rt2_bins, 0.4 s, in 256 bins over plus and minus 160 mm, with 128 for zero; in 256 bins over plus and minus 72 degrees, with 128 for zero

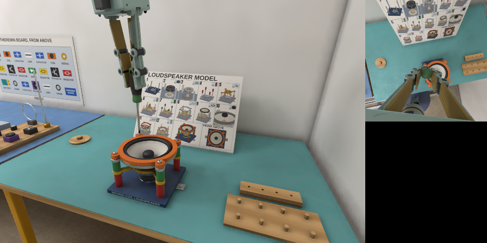R 588 -270 286, 10 -6 -99, -34 -94 2, 31. Camera 95 -565 375, 89 27 -36, 30 -95 2

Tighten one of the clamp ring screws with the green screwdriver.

0 129 130 128 128 128 86 218
